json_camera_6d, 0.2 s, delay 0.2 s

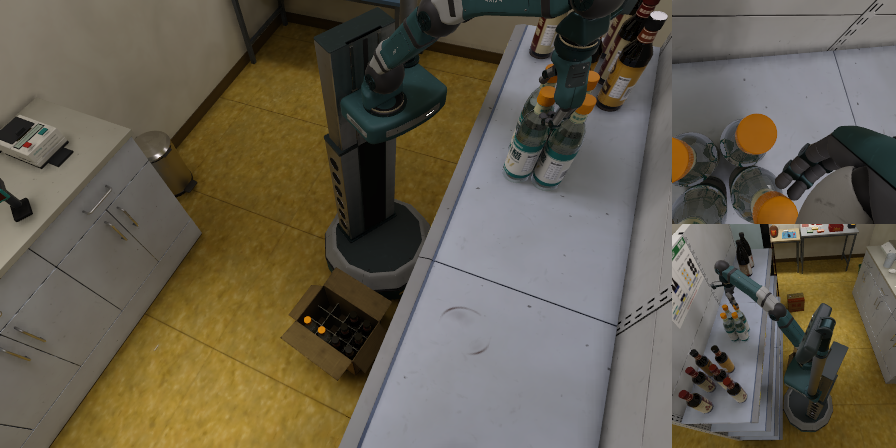R 415 -249 829, -1 -8 100, 18 98 9, 54, tips 15 12 124, 21 81 125, 4 81 125. Base. Camera 2104, -10 -52 -85
{"arm": {"position": [0.415, -0.249, 0.829], "rotation": [0.984, -0.177, -0.004, 0.177, 0.981, 0.085], "gripper": 0.054, "thumb": [0.015, 0.012, 0.124], "index": [0.021, 0.081, 0.125], "middle": [0.004, 0.081, 0.125]}, "base": [0.000, 0.000, 0.000]}

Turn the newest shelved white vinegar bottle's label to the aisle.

{"arm": {"position": [0.416, -0.249, 0.829], "rotation": [0.984, -0.179, -0.004, 0.179, 0.980, 0.082], "gripper": 0.040, "thumb": [0.015, 0.021, 0.124], "index": [0.021, 0.072, 0.125], "middle": [0.004, 0.072, 0.125]}, "base": [0.000, 0.000, 0.000]}
